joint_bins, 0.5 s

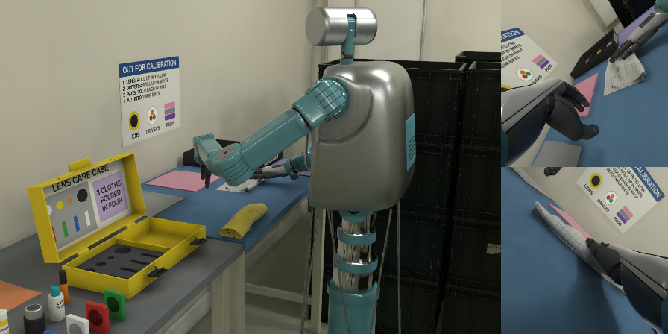R joints 40 54 -91 117 -29 -66 104, 422 -220 787, 38 0 -92, 92 -1 38, 29, tips 56 104 74, 27 144 96, 4 152 103. L joints 54 32 -63 92 64 -41 -11, 530 40 887, 13 -22 -97, -51 82 -26, 40, tips 15 -19 124, 21 -74 125, 4 -74 125. Torso joints 325. Base. Camera -378 1782 1462, 38 -89 -26, -92 -39 1

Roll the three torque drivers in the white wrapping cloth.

132 125 132 120 134 135 125 73 128 128 128 128 127 129 128 129 127 128 128 128 128 128 128 128 106 128 128 128 128 128 128 128 128 128 128 128 128 128
